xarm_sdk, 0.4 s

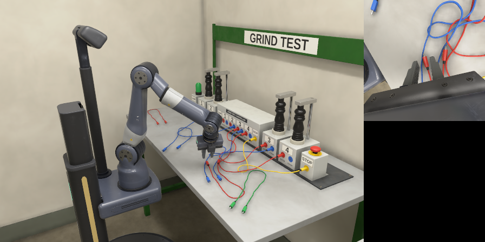R 382 -144 904, 12 42 -90, 96 -28 0, 28. Base. Camera -242 -1256 1581, 38 85 -37, 90 -43 -5
arm.set_servo_cartesian([381.6, -144.5, 904.0, -179.9, -25.8, 73.6])
arm.set_gripper_position(215)
base.move(0.0, 0.0, 0.0)

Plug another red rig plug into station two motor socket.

arm.set_servo_cartesian([381.9, -144.9, 899.0, -179.6, -25.6, 73.4])
base.move(0.2, 0.0, 0.0)
